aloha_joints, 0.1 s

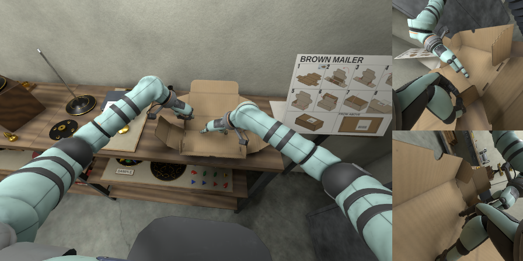R joints 47 27 -50 81 79 -60 -36, 513 -17 11, 35 0 -94, -2 100 0, 63, tips 13 -12 102, 14 90 104, 5 37 63. L joints 47 30 -34 77 95 -81 -38, 540 102 51, 22 1 -98, -2 100 0, 0, tips 14 -32 90, 16 -43 92, 5 -37 54. Torso joints 308. Base. Head 6 50. Camera 99 8 579, 59 7 -80, 10 -99 -1
[0.813, 0.525, -0.592, 1.346, 1.659, -1.407, -0.671, 0.00, 0.014, -0.032, 0.090, 0.016, -0.043, 0.092, 0.005, -0.037, 0.054, 0.826, 0.464, -0.866, 1.418, 1.384, -1.054, -0.622, 0.78, 0.013, -0.012, 0.102, 0.014, 0.090, 0.104, 0.005, 0.037, 0.063, 0.308, 0.000, 0.000, 0.000, 0.105, 0.872]

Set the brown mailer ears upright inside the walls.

[0.735, 0.560, -0.594, 1.494, 1.582, -1.360, -0.648, 0.00, 0.017, -0.043, 0.083, 0.019, -0.030, 0.083, 0.005, -0.037, 0.054, 0.818, 0.451, -0.867, 1.380, 1.391, -1.036, -0.661, 0.59, 0.018, -0.007, 0.103, 0.017, 0.084, 0.106, 0.005, 0.037, 0.063, 0.307, 0.000, 0.000, 0.000, 0.104, 0.872]
